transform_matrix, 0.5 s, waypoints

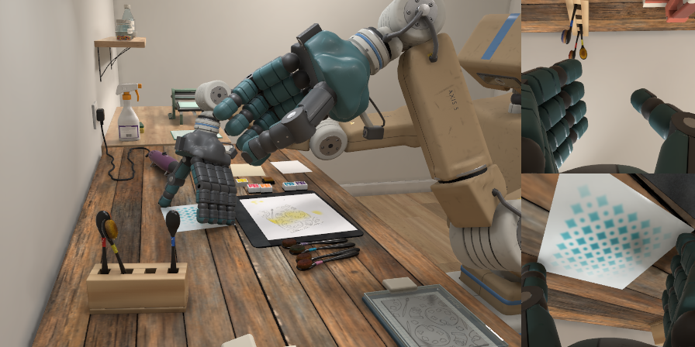R 827 -141 31, 25 26 -93, -58 81 7, 156, tips 0 -96 180, 43 93 183, 14 93 183, -14 93 183, -43 93 183. L 774 278 294, 81 0 -59, 0 100 0, 60, tips 0 44 180, 43 -42 183, 14 -42 183, -14 -42 183, -43 -42 183. Camera 904 857 433, -23 -92 -30, -97 23 3
right matrix: -0.780 -0.576 0.245 0.827 -0.520 0.814 0.259 -0.141 -0.349 0.075 -0.934 0.031; gripper: 0.156; thumb: 0.000 -0.096 0.180; index: 0.043 0.093 0.183; middle: 0.014 0.093 0.183; ring: -0.014 0.093 0.183; little: -0.043 0.093 0.183
left matrix: -0.587 0.004 0.809 0.774 0.001 1.000 -0.004 0.278 -0.809 -0.001 -0.587 0.294; gripper: 0.060; thumb: 0.000 0.044 0.180; index: 0.043 -0.042 0.183; middle: 0.014 -0.042 0.183; ring: -0.014 -0.042 0.183; little: -0.043 -0.042 0.183

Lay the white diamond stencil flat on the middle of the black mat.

right matrix: -0.780 -0.576 0.246 0.826 -0.520 0.815 0.256 -0.141 -0.348 0.071 -0.935 0.017; gripper: 0.149; thumb: 0.000 -0.089 0.180; index: 0.043 0.086 0.183; middle: 0.014 0.086 0.183; ring: -0.014 0.086 0.183; little: -0.043 0.086 0.183
left matrix: -0.588 0.004 0.809 0.774 0.001 1.000 -0.004 0.279 -0.809 -0.002 -0.588 0.294
